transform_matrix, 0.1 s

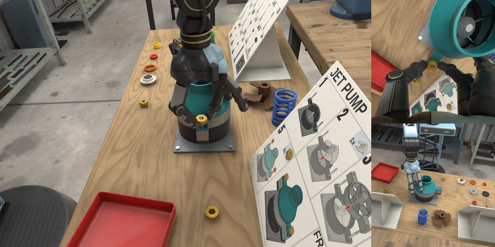R 828 -172 128, 0 0 -100, 91 42 0, 23, tips 0 -25 176, 30 101 173, 0 20 177, -30 101 174. Base. Camera 775 -712 536, 2 78 -62, 99 -10 -9
matrix: -0.422 0.907 -0.004 0.828 0.907 0.422 0.000 -0.172 0.002 -0.003 -1.000 0.128; gripper: 0.023; thumb: 0.000 -0.025 0.176; index: 0.030 0.101 0.173; middle: 0.000 0.020 0.177; ring: -0.030 0.101 0.174
base: 0.000 0.000 0.000

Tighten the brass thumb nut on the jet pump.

matrix: -0.422 0.907 -0.003 0.828 0.907 0.422 0.000 -0.172 0.001 -0.003 -1.000 0.123; gripper: 0.007; thumb: 0.000 -0.017 0.174; index: 0.030 0.096 0.175; middle: 0.000 0.009 0.173; ring: -0.030 0.098 0.175
